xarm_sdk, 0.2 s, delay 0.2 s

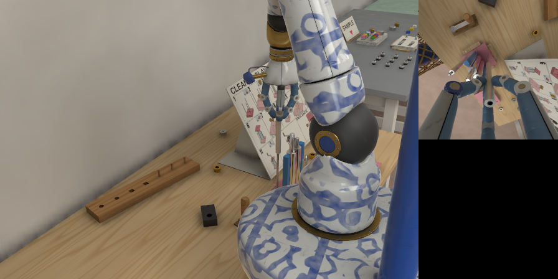R 268 -317 259, 1 1 -100, 32 -95 -1, 8, tips 0 -11 146, 12 7 146, -9 5 146. Base. Camera -45 716 785, 39 -78 -48, -90 -42 -5
arm.set_servo_cartesian([268.1, -316.8, 259.1, -179.5, -0.7, 18.6])
arm.set_gripper_position(47)
arm.move_thumb(0.0, -11.4, 145.9)
arm.move_index(12.3, 7.3, 146.4)
arm.move_middle(-9.0, 4.7, 145.8)
base.move(0.0, 0.0, 0.0)

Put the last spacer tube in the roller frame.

arm.set_servo_cartesian([268.2, -316.5, 200.5, -179.7, -0.8, 18.6])
arm.set_gripper_position(0)
arm.move_thumb(0.0, 0.7, 139.7)
arm.move_index(-3.8, -2.2, 137.1)
arm.move_middle(6.6, -3.7, 136.1)
base.move(-0.2, 0.2, 0.0)
